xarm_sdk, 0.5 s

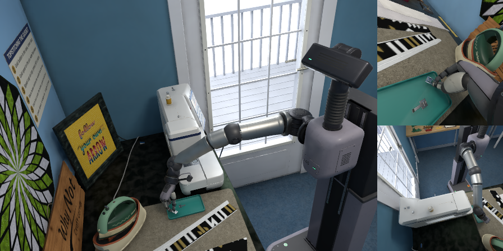R 656 -229 44, -12 25 -96, 93 36 -2, 0, tips 13 36 104, 13 51 105, 6 38 55, -8 35 49. Base. Camera 837 703 1127, -26 -78 -57, -92 37 -10
arm.set_servo_cartesian([656.4, -229.3, 44.2, -178.9, -16.0, 110.9])
arm.set_gripper_position(0)
arm.move_thumb(13.1, 35.8, 103.9)
arm.move_index(13.1, 50.6, 104.8)
arm.move_middle(5.6, 37.5, 55.0)
arm.move_ring(-8.4, 34.8, 49.2)
base.move(0.0, 0.0, 0.0)

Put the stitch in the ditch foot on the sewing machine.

arm.set_servo_cartesian([648.9, -224.4, 46.6, -179.2, -16.1, 81.0])
arm.set_gripper_position(5)
arm.move_thumb(13.5, 41.9, 101.4)
arm.move_index(14.1, 45.0, 102.8)
arm.move_middle(5.5, 37.6, 55.0)
arm.move_ring(-8.4, 35.8, 48.2)
